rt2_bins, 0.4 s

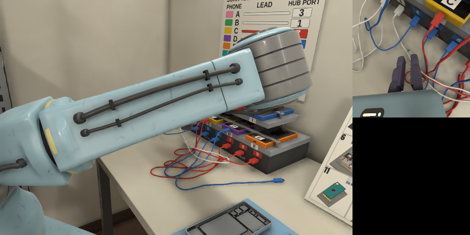R 651 -92 906, 71 16 -69, 22 -97 0, 12. Base. Camera -95 -330 1213, 88 33 -34, 37 -93 3

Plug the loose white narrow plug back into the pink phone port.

0 117 129 119 129 130 150 214 128 128 128
